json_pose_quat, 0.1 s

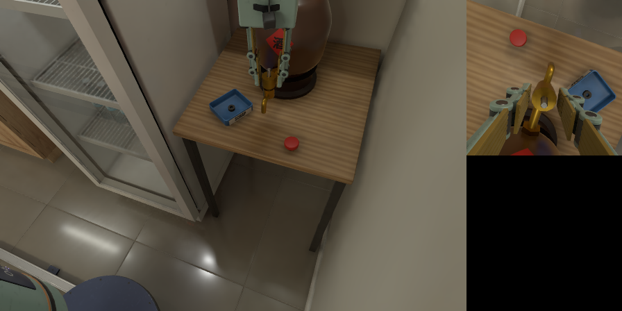R 792 -385 180, 0 0 -100, -18 98 0, 45. Base. Camera 207 -575 720, 49 28 -83, 37 -92 -9
{"arm": {"position": [0.792, -0.385, 0.180], "rotation": [0.001, 0.089, -0.996, 0.001], "gripper": 0.045}, "base": [0.000, 0.000, 0.000]}

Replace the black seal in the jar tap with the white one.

{"arm": {"rotation": [0.001, 0.256, -0.967, 0.001]}}
